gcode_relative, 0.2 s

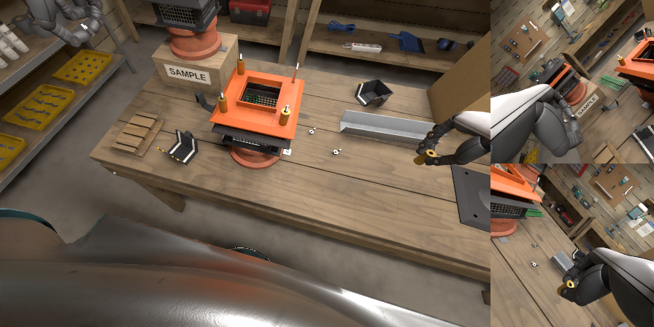R 454 -286 193, 7 1 -100, 97 22 7, 9, tips 16 34 124, 25 56 126, 7 59 125. L 440 382 320, 10 -1 -99, -99 9 -10, 2, tips 18 -33 106, 18 -57 108, 6 -44 64. Base. Camera 168 17 513, 45 13 -88, 27 -96 0

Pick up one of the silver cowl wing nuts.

T1 G91 G1 X18.4 Y37.4 Z19.2 A0.1 B-0.7 C0.4 S0.0
T2 G91 G1 X0.0 Y0.0 Z0.0 A0.0 B0.0 C0.0 S0.2
